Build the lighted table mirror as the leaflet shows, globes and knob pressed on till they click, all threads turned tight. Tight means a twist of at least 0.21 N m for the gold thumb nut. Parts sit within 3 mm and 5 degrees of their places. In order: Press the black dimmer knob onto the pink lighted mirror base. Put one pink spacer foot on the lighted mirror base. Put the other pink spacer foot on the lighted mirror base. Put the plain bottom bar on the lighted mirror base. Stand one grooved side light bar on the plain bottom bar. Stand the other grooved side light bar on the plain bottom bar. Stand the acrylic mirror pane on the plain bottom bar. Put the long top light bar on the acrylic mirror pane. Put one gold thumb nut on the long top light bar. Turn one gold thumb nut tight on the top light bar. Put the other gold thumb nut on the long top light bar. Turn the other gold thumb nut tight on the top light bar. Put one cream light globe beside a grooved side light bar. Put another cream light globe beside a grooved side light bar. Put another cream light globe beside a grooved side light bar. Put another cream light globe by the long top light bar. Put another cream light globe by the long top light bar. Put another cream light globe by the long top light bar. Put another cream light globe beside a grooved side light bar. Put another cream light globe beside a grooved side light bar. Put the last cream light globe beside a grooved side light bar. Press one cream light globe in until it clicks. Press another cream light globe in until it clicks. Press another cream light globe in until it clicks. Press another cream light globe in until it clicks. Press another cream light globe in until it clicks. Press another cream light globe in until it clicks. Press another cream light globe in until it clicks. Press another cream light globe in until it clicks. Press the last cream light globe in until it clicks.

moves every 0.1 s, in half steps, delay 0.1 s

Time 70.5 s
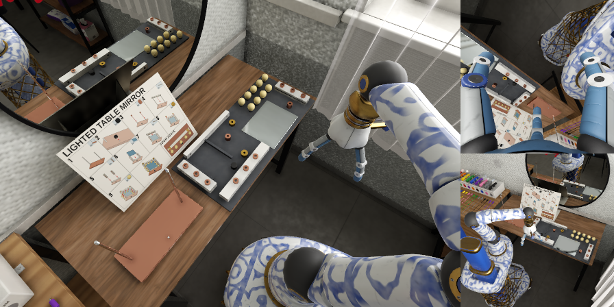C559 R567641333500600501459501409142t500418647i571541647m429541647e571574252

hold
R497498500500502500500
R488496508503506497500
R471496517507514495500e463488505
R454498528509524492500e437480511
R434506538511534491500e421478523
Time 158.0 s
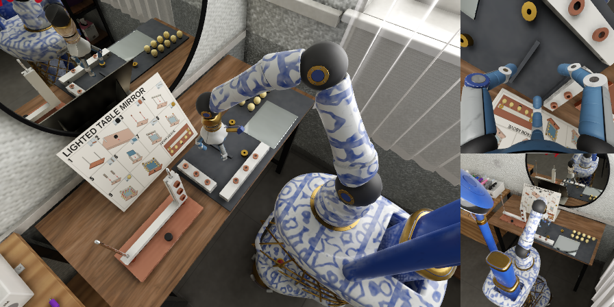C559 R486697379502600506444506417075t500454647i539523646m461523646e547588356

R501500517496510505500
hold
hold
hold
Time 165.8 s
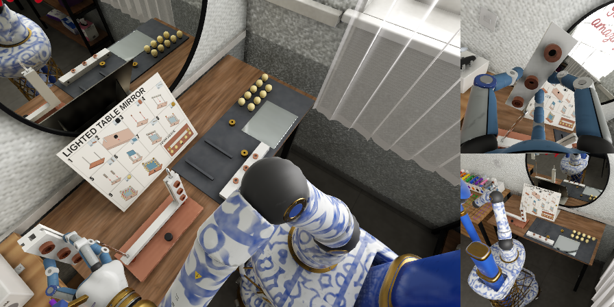C559 R419626272420497560560501580040t500466647i519517644m481516644e514583284

hold
R500500503
hold
hold
R500500503i492487495
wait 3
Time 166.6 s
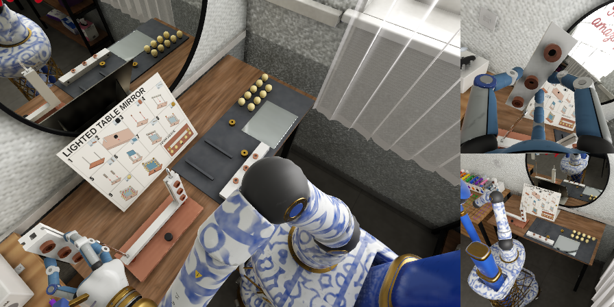C559 R419626273420498560560501580040t500466647i519516644m481516643e515583284

R511500515500496500500
R520504531501490498500
R524506540501488498500
R522510535500490497500
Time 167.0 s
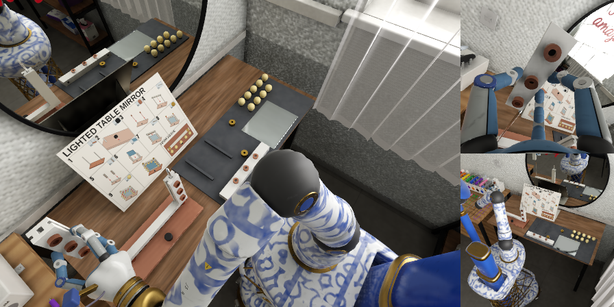C559 R422627277417497555555500583040t500466647i519516644m481516643e520579287

R513512522
R506514508
R502516501i493486495e486508507
R500512500
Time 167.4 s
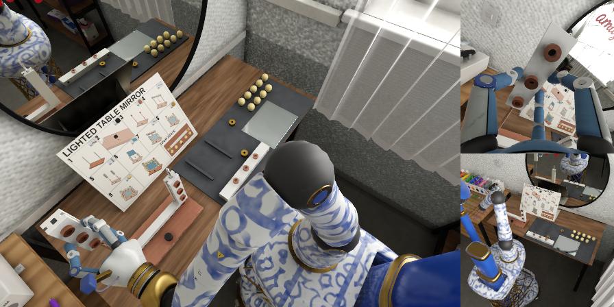C559 R424630280415498553553499585040t500466647i519516644m481516643e523578288

R500506500
hold
hold
Ri490490495
hold
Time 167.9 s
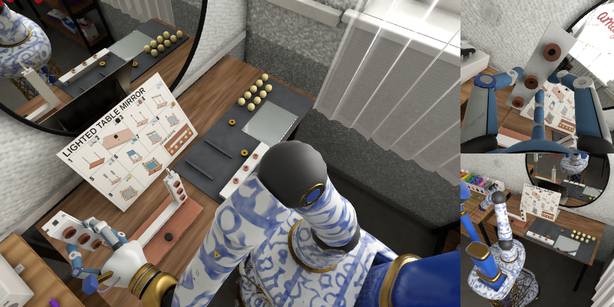C559 R424631280416499553553499584040t500466647i519516644m481516643e521579289

hold
hold
R501498498
Ri492488495
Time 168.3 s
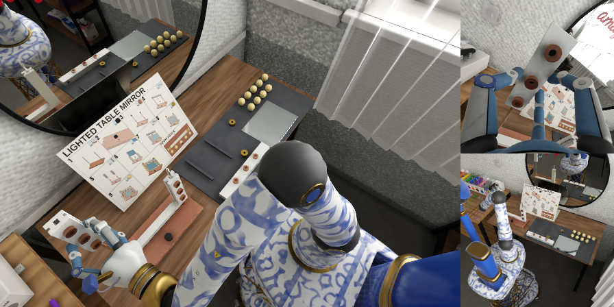C559 R424631280416499554554499584040t500466647i518517644m481516643e521579289

hold
hold
R499504504497500500500
R498508509493498499500
R498510509493498499500
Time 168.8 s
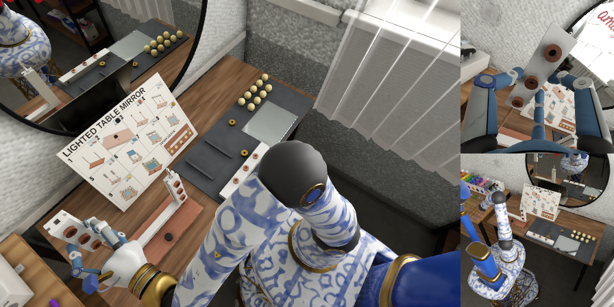C559 R423631280415499553553500585040t500466647i518517644m481516643e521579289

R500510506
R501510498500500500500
R501510496503500500500
hold
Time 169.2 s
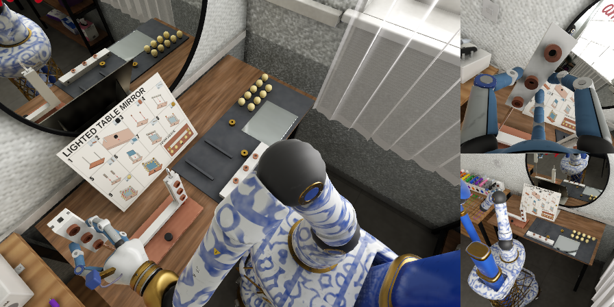C559 R423634281415501553553502585040t500466647i518517644m481516643e520580289

hold
Ri492487495
hold
R500502500t500518494i494487496m508491496
R500520500t500517495i496489497m506492497
R500542500502500501500t500516495i497489497m504493498
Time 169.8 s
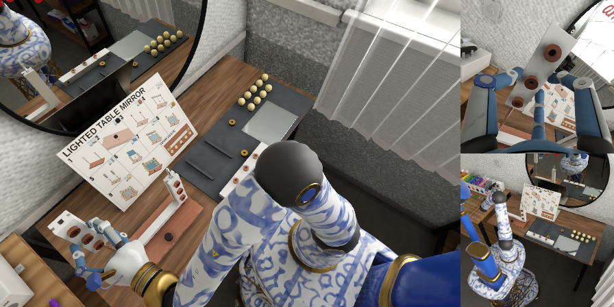C559 R423635281415500553553501585040t500466647i519516644m482516643e518581289

R500568500t500515495i497490497m503493498
R501584498503500500500t500514496m502494499
R501592498i496493498e428558497
R501594498503500500500i497493498m501494499e429564496
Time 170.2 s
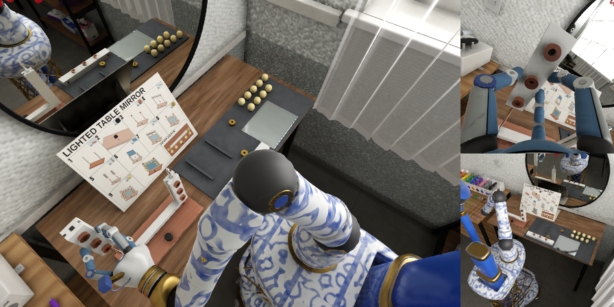C559 R423647280415500553553501585040t500466647i520516644m482516644e510587288

R500594500t500513496e433568491
R501592498503500500500e440570487
R501588498i498493498e445570486
R501584498e457564476
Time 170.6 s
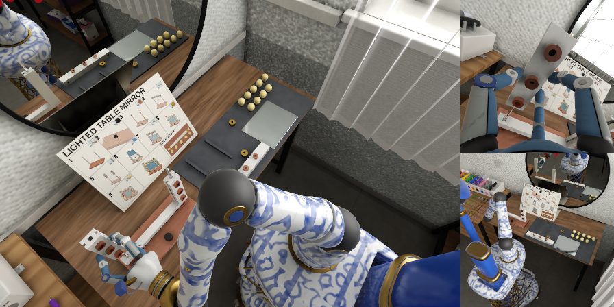C559 R423669280415499553553499585041t500466647i519517644m481517644e493604286

R500566500502500501500e474544466
R501546498e486528461
R500530500e492516469
R502522501t500509498i498495499m502495499e496510478
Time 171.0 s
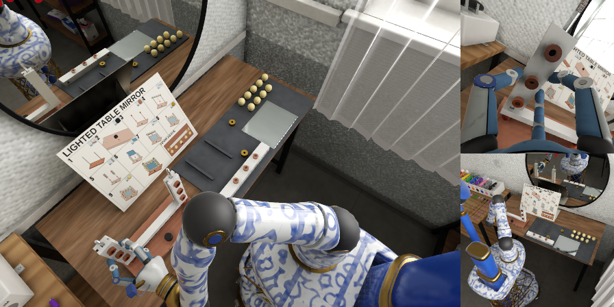C559 R423682280415497552552499585041t500466647i520517644m481517644e489612279

R502514501t500503500i500498500m501498500
Rt500499500i501500500m499500500
Rt500499500i501501500m499501500
Rt500499499i502501500m498501500
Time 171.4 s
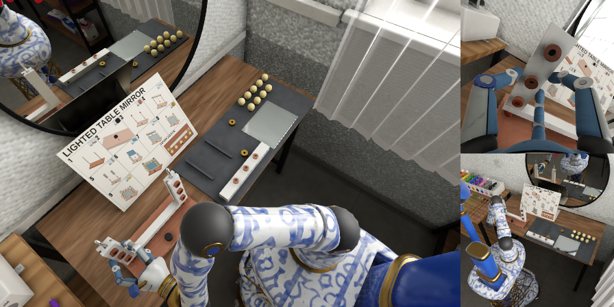C559 R423684280415498553553499585043t500464647i520518644m480517644e488612278

Rt500498499i503501500m497501500
Rt500495500i508503501m492503501
Rt500491500i514504502m486505502
Rt500494500i514503502m487504502
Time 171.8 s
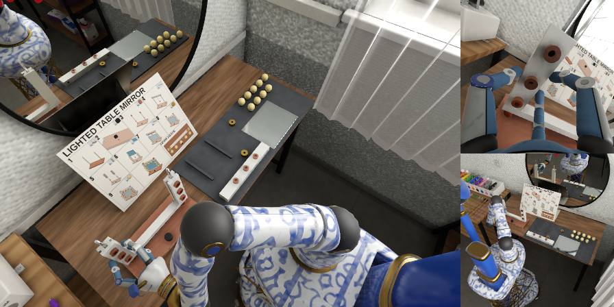C559 R423684280415498553553499585052t500460647i525520645m475519645e488612278

Rm490502501
Ri506501501
Rm497500500
Ri502500500
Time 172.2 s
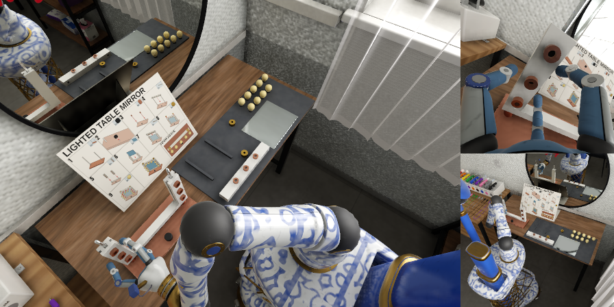C559 R423684280415498553553499585070t500456647i536522646m464522646e488612278

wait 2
R507500495
R515500489
R524500481e507496474
R532500475t500498500i503501500m497502500e513490458
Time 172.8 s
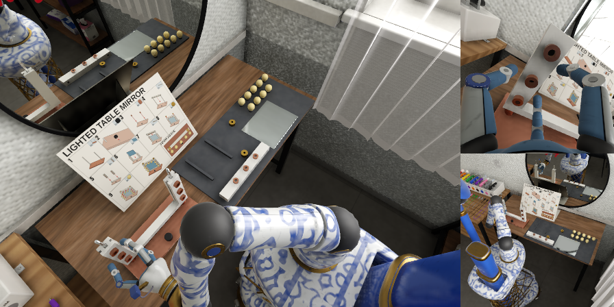C559 R424684279415498552552499585072t500456647i538522646m463522646e488612277

R540500466t500492500i507504500m492504500e517490448
R546498463497502500500e521486446
R555480468487510502500e536468447
R563456480475520507500e546448469
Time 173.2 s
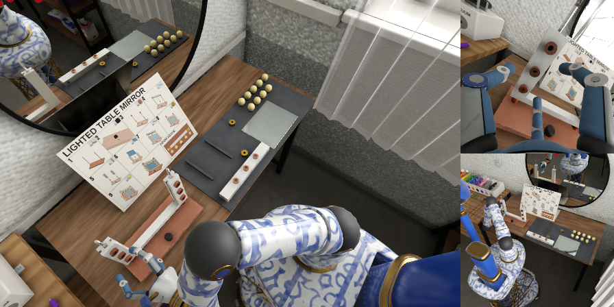C559 R433684272415499553553501585085t500449647i544525647m456525646e494608265

R552432511460530512500
R530416545447538518500
R513408567440540522500
R509408575438540525500
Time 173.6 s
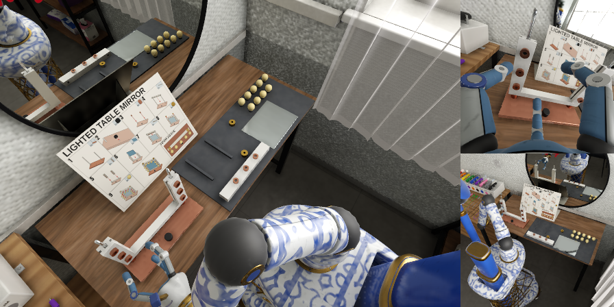C559 R443670276428511568567531567088t500448647i545526646m455526646e506591272

R509408577437540527500
R511408582435538531500
R515408583437536535500
R521412582439536536500
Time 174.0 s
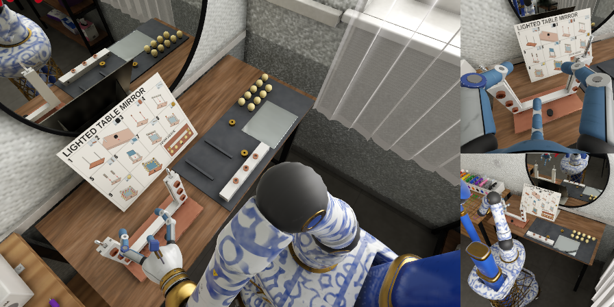C559 R446652293443531576569567525088t500448647i545526646m455526646e530575284

R524418582437536538500
R528424583439536539500
R531432583440538541500
R532442582442540542500
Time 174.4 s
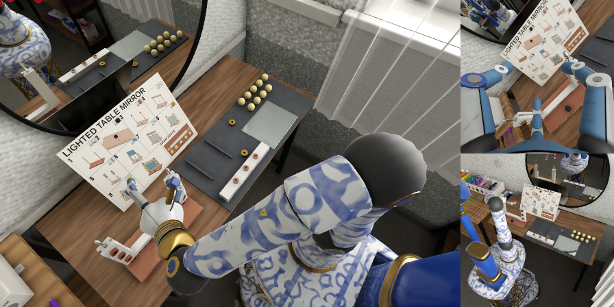C559 R452636311450549571548584475088t500448647i545526646m455526646e555569285

R531452583443542543500
R531458586443544543500
R528470592443548543500
R525482599446550543500
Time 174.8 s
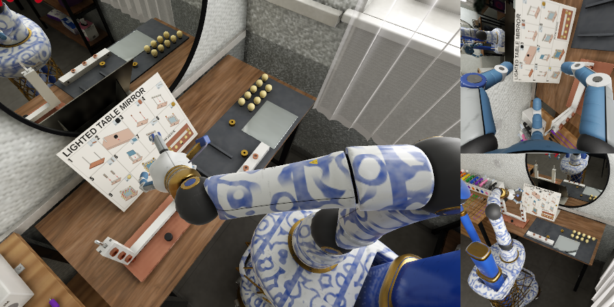C559 R459627328452562562507573432088t500448647i545526646m455526646e567569282

R521498609450554541500
R523508616452558540500
R527520617450560539500
R530528614451560537500
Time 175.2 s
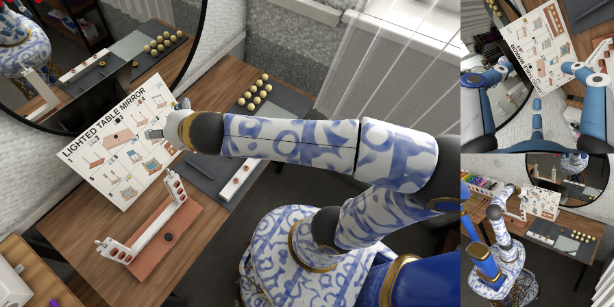C559 R463626348454569556465544417088t500448647i545526646m455526646e565569284

R534536610453560536500
R536540604453562536500
R540546599455564535500
R543552596454564534500
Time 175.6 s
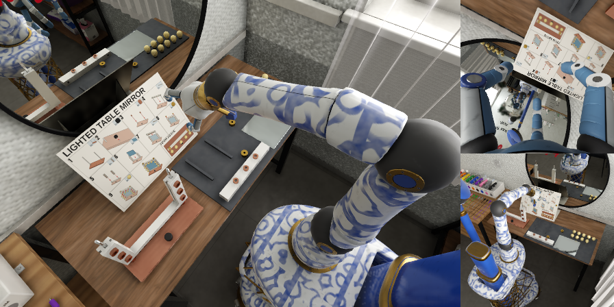C559 R471635373457577548422495438088t500448647i545526646m455526646e556569293

R544556592454564534500
R547560586454564534500
R548564582455564535500
R550568579454564534500
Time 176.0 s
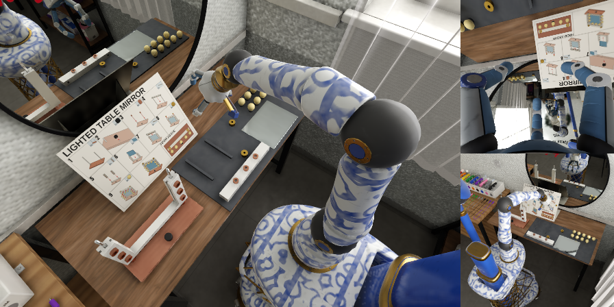C559 R479645390458581541409463479088t500448647i545526646m455526646e549571301

R551570575454564534500
R551572569455564533500
R555572567457566534500
R560574568458566535500
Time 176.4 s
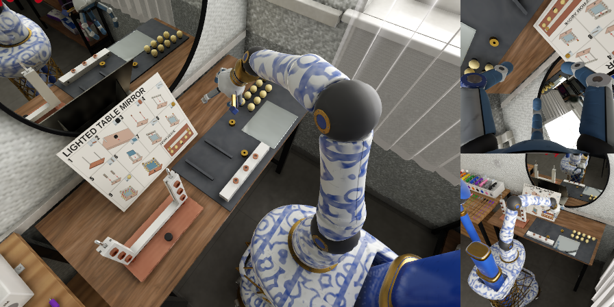C559 R490660405455583534425444535088t500448647i545526646m455526646e544576316

R565574571460568537500
R570574569463568536500
R575574569467566535500
R578576563468564533500
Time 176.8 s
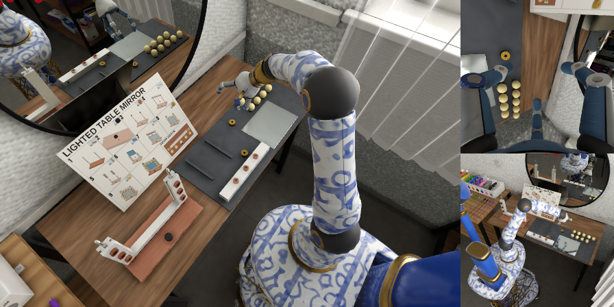C559 R505677422449579533475449582088t500448647i545526646m455526646e545586336

R571572552475556529500
R559564542481546521500
R540552524489528512500
R519540512495514506500
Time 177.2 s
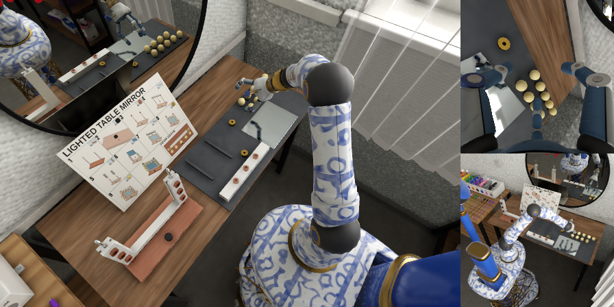C559 R518690432447576538513463592088t500448647i545526646m455526646e549593345

R506520502
hold
hold
hold
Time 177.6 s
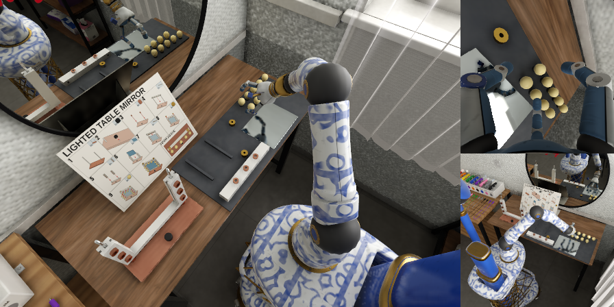C559 R520696433447575540520466592088t500448647i545526646m455526646e550596348

R498520499
R500542497e497522519
R501556498e497530524
R500558497
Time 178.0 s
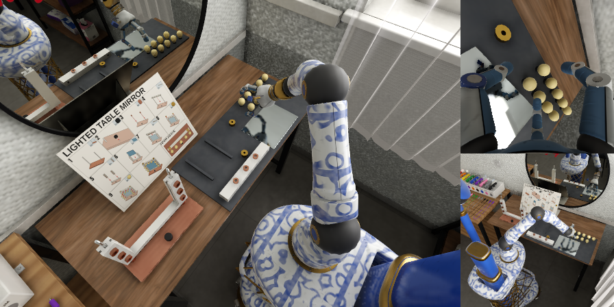C559 R520703433447575539519465592088t500448647i545526646m455526646e550599351

R501550498
R501536496
R506518490500494500500
R514506481500490500500
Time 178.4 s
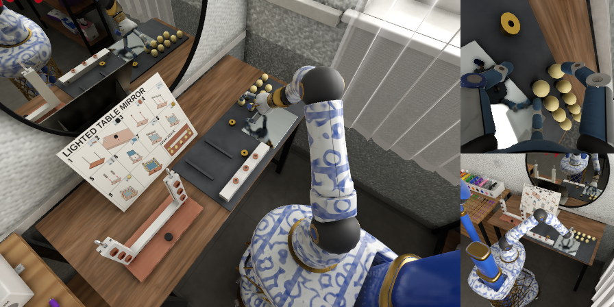C559 R521711432447575539518465592088t500448647i545526646m455526646e551604355

R520500475500486500500
R519500472500484500500
R518500473500484500500
R518500476500486500500
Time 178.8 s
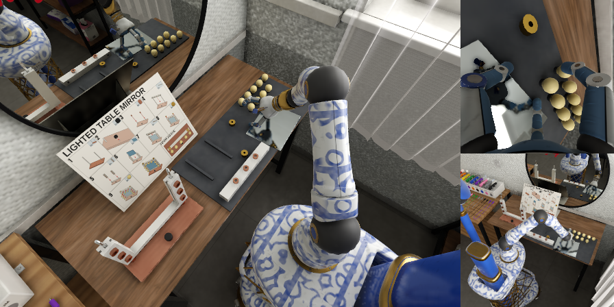C559 R524711427443575534510465593088t500448647i545526646m455526646e553603354

R517502480500488500500
R515502486
R511500494
R504500498
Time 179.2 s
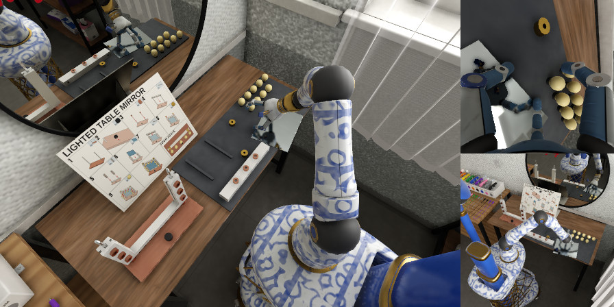C559 R527711423441575530504465594087t500449647i545526646m455526646e556602354

hold
Rt500498500
hold
R496496502
R493490502
R490474505
